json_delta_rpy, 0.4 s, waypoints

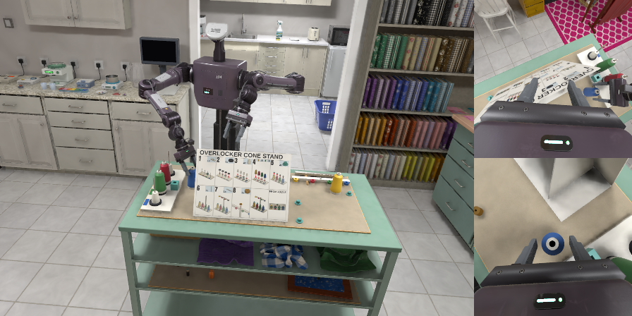R 556 62 906, 13 48 -87, 97 -25 0, 65. L 610 292 1159, 55 -15 -82, -27 -96 0, 61. Base. Camera 1969 773 1808, -84 -28 -46, -33 94 4

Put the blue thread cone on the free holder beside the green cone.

{"right": {"position": {"x": -0.5, "y": 0.2, "z": -7.8}, "rotation": {"roll": 0.0, "pitch": -0.1, "yaw": 0.0}, "grip": 0.37}, "left": {"position": {"x": -0.1, "y": -0.2, "z": 0.1}}}
